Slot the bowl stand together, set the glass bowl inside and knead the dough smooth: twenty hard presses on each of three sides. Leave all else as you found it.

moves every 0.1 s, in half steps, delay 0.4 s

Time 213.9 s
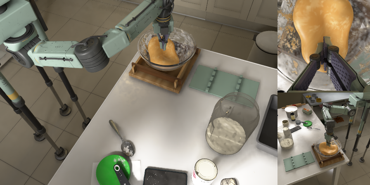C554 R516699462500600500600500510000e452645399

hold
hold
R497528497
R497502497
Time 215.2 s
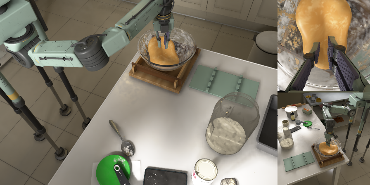C554 R516690462500600500599500510021e452643400

R496478537500500500540
R496478537500500500540
R496480538500500500540
R496482538500500500537
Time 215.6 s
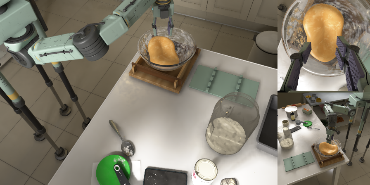C554 R516678467500600500599500510057e452637406

R496484537
R496486530
R499490519
hold
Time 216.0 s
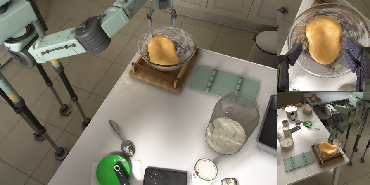C554 R515673475500600500599500510093e453635413

hold
hold
hold
hold
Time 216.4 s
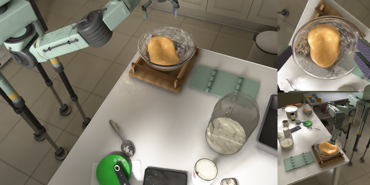C554 R514670481500600500599500510120e454634418

hold
hold
hold
hold
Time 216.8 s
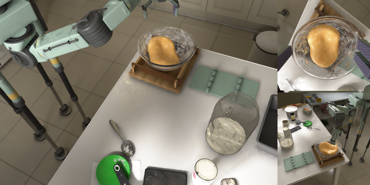C554 R515670481500600500599500510120e454634418

hold
hold
hold
hold
